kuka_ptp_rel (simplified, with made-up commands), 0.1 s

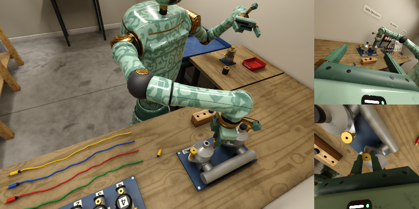R joints 108 31 -101 69 -112 105 -37, 594 -218 147, 0 2 -100, 66 -75 -2, 25. L joints -1 49 50 130 -83 77 -39, 379 326 333, 63 -78 -7, -76 -63 16, 110. Torso joints 318. Base. Camera 656 -627 701, -47 49 -74, 70 71 3

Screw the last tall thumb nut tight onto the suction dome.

R: PTP_REL {A1 -0.65, A2 0.22, A3 1.12, A4 -0.33, A5 -0.70, A6 0.74, A7 11.85}
R: GRIP(22.5)
L: PTP_REL {A1 0.02, A2 0.02, A3 -0.02, A4 0.07, A5 -0.02, A6 -0.05, A7 0.09}
